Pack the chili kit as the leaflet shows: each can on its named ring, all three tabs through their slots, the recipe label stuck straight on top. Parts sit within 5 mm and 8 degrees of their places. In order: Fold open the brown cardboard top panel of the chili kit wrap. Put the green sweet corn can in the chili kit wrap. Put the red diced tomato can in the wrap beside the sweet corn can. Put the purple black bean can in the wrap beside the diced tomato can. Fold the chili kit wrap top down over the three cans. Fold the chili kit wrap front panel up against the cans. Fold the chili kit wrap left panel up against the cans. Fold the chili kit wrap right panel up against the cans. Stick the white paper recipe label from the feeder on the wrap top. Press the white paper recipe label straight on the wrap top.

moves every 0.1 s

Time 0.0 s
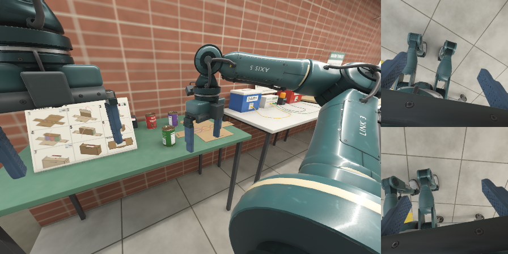C523 R513549335499600500571500570110e586510321 L459532294500600500572500569110e422491229 E456524

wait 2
R501500501
R502500502500501501500
R503501503499502502500e505504499
R504501504499503503500e506505498
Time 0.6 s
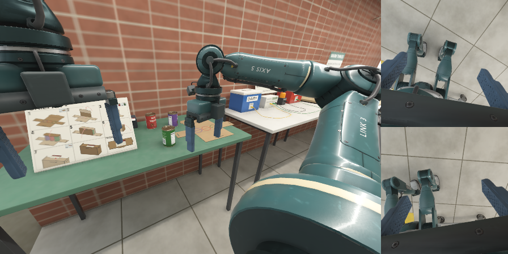C523 R514550336498600500572502569110e587511321 L459532294500600500572500569110e422491229 E456524

R505501505499504503500e508507497
R506502505498504504500e508510498
R506503506498504505500e510511497
R506504507498505505500e510513498
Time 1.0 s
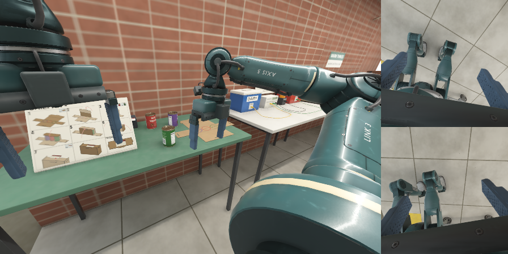C523 R516550338492600498576508565110e591515320 L459532294500600500572500569110e422491229 E456524

R506505507497505505500e510515499
R505506507496505506500e510518500
R504507507496505507500e510520500
R502508506496504507500e508521501
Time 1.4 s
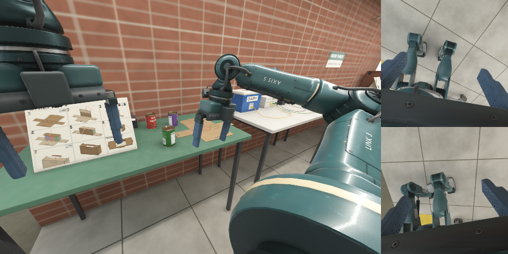C523 R519553341482598493579518558110e595523320 L459532294500600500572500569110e422491229 E456524

R500510506495504507500e507522502
R498511506495503507500
R495511506495502507500e503523505
R492512504495501508500e500525507
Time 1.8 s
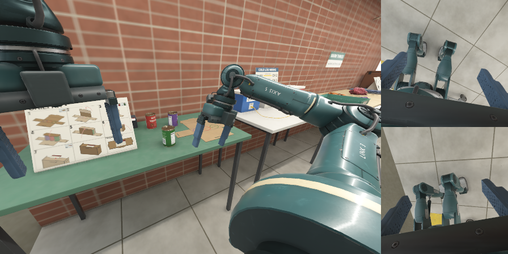C523 R518557344471595487579531552110e597532321 L459532294500600500572500569110e422491229 E456524

R489512503495501507500e497525509
R485511503495499506500e493523512
R482510502495498506500e490520514
R479510500495497505500
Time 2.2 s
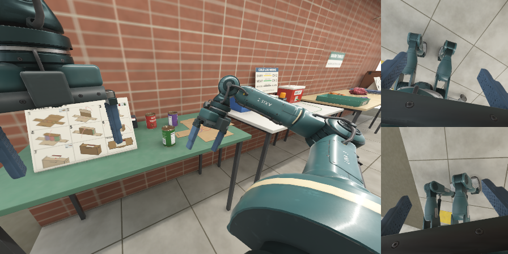C523 R512562345461590480575544550110e595542326 L459532294500600500572500569110e422491229 E456524

R477508499496497504500e485516514
R475507498498496503500e484510514 Le499498500
R474506497499495503500e482506514 Le499501500
R471504496500494502500e478504517 Le500503500
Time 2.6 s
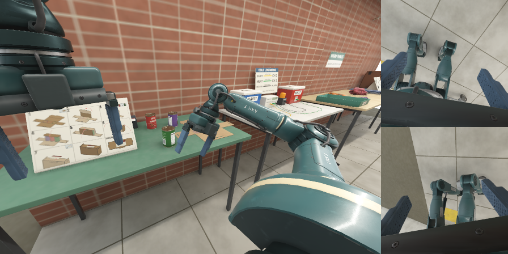C523 R502566345458587473570550552110e588548332 L459532294500600500572500569110e422491229 E456524

R471503496500494500500e477499516 Le501501500
R473501495501494499500e477495515 Le501500501
R475500495503494499500e477491513 Le500500501
R476500496504494498500e477488511
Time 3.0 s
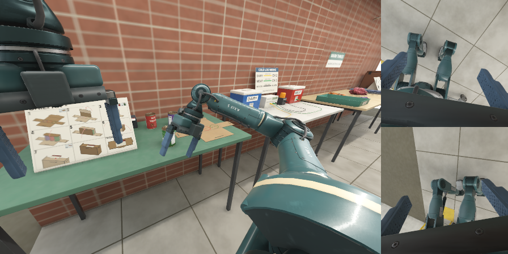C523 R490566343461587471565548559110e577546339 L459532294500600500572500569110e422491229 E456524

R478499497506495497500e477484510
R481497497507496496500e479481508
R484496499507497495500e480478506
R486496501507497495500e482477504
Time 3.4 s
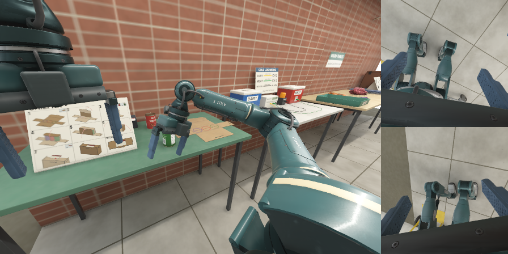C523 R482565342469592476563539567110e568538343 L459532294500600500572500569110e422491229 E456524

R488496503508498495500e485474501
R491495505509499495500e487474499
R494493507509500495500e489477498
R496493508509501495500e491476496
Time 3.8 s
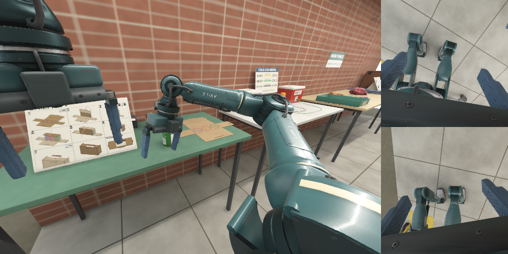C523 R477563343476596487564525572110e562528343 L459532294500600500572500569110e422491229 E456524

R498493508509501496500e493477495
R500492509509501496500e495478494
R501492510508502496500e495479493
R502493510507502496500e496481493
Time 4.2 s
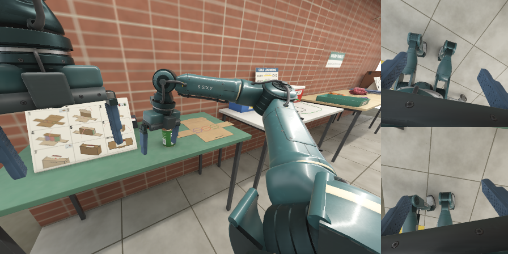C523 R477560347482598500567512573110e560518340 L459532294500600500572500569110e422491229 E456524

R502493509507502497500e497484493
R503493508506502498500e499486493
R503493507505502498500e499488494
R502494505504502498500e499491496
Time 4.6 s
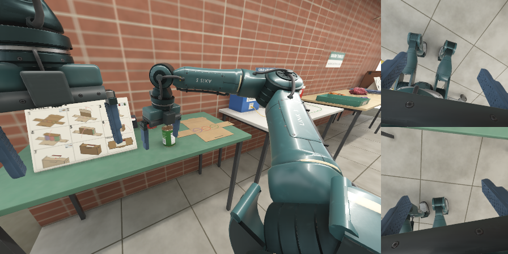C523 R478557351486599509570503572110e559512337 L459531294500600500572500569110e422491229 E456524

R502496504e499493497
R502498503502501499500
hold
hold
